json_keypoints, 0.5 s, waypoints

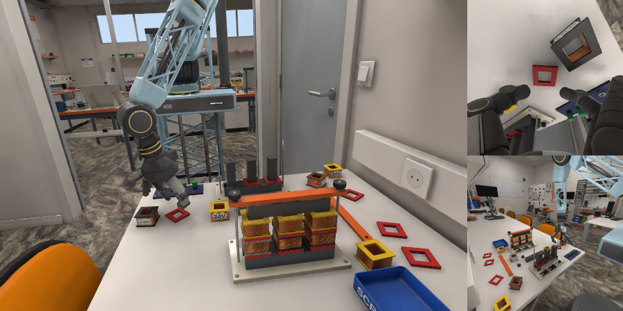R 556 -9 53, -16 19 -97, -76 -66 0, 53, tips 0 -39 161, 30 122 159, 0 37 164, -30 125 157. Camera 1231 133 430, -94 7 -34, 9 99 -6
{"arm": {"points": [575.3, -31.6, 169.1, 583.9, 14.7, 52.9, 529.1, -32.8, 52.5], "thumb": [0.0, -39.0, 161.4], "index": [30.3, 122.4, 159.1], "middle": [0.0, 36.8, 163.6], "ring": [-30.3, 124.6, 156.5]}}

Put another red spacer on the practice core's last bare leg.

{"arm": {"points": [574.5, -27.9, 126.3, 582.8, 16.6, 9.5, 528.8, -30.2, 9.7], "thumb": [0.0, -38.4, 161.1], "index": [30.3, 125.6, 155.9], "middle": [0.0, 36.9, 163.5], "ring": [-30.3, 124.0, 156.8]}}
